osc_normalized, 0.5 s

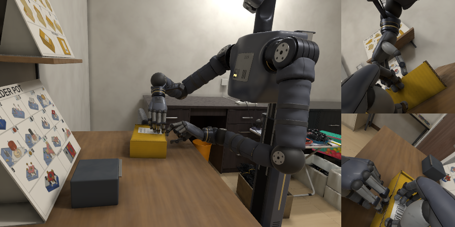R 445 -32 862, -3 2 -100, 18 98 1, 39, tips 19 19 125, 21 73 126, 3 74 125, -13 74 122, -27 76 109. L 403 -27 822, 84 -12 -53, -52 7 -85, 25, tips 15 -27 124, 24 -66 126, 6 -68 126, -10 -40 66, -21 -39 59. Base. Camera 621 859 1133, -23 -95 -22, -97 22 5

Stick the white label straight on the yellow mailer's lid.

[0.017, -0.151, 0.317, -0.005, -0.002, 0.001, -1.00, -0.049, -0.137, -0.012, 0.000, 0.158, -0.010, -0.001, 0.156, -0.005, 0.003, 0.165, 0.001, -0.007, 0.141, -0.042, -0.103, 0.131, 0.260, 0.000, 0.000, 0.000, -1.00, 0.003, 0.196, -0.009, -0.003, -0.197, -0.014, 0.001, -0.186, 0.000, 0.000, 0.000, 0.000, 0.000, 0.000, 0.000, 0.000, 0.000, 0.000]
